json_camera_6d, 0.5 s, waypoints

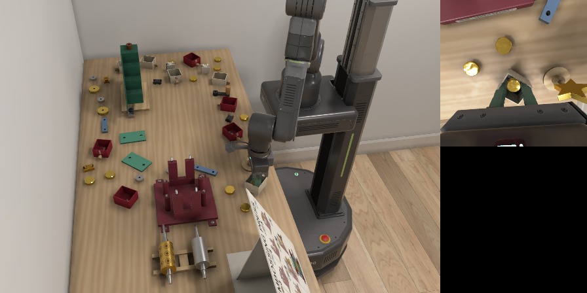R 113 110 1475, -2 74 67, -9 -67 74, 32. Base. Camera 1097, 2 -74 -67
{"arm": {"position": [0.113, 0.110, 1.475], "rotation": [-0.996, 0.050, -0.080, -0.093, -0.670, 0.737], "gripper": 0.032}, "base": [0.000, 0.000, 0.000]}

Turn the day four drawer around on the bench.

{"arm": {"position": [0.114, 0.112, 1.476], "rotation": [-0.899, -0.305, 0.315, 0.438, -0.600, 0.669], "gripper": 0.035}, "base": [0.000, 0.000, 0.000]}
